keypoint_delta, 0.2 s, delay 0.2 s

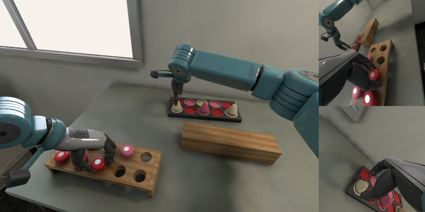R 74 356 522, 0 100 0, 21 0 98, 64, tips 15 7 125, 21 85 125, 4 86 126. L -165 373 228, -1 100 0, -85 0 -53, 33, tips 15 -21 124, 24 -70 125, 6 -70 125. Base. Head -16 38. Camera 441, 0 61 79, 100 0 0

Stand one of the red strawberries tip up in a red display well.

R520443503458488482463506490t500499500i500502500m500502500 L499439501518501509492499493t501483496i499508498m500509497 B500500500 E499499
